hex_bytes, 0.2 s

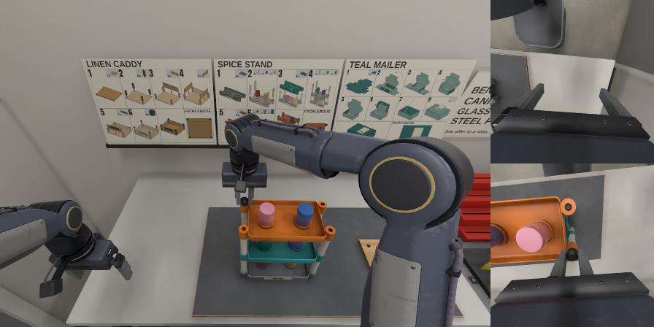R -2 497 416, -1 100 0, -100 -1 0, 22. L -347 571 243, 0 100 0, -100 0 0, 110. Base. Head 0 41. Camera 787, 0 66 75, 100 0 0

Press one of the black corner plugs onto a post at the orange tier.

7FF7FD7F3800800800FFE7FE7FF800800800800000800800800800800
